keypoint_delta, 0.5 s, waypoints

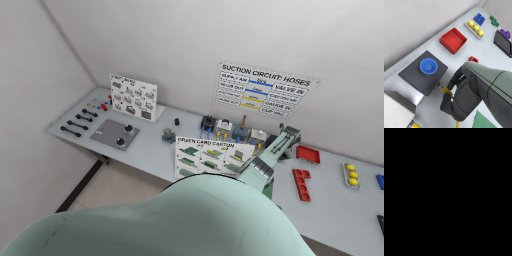R 544 853 397, -33 94 12, 89 35 -28, 2, tips 24 41 129, 25 69 129, 8 54 75, -13 52 67. Base. Head 20 55. Camera 904, 0 82 58, 100 0 0

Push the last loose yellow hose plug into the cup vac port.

R503500510505502498497499501t499509497i502489493m500500500r500500500 B500500500
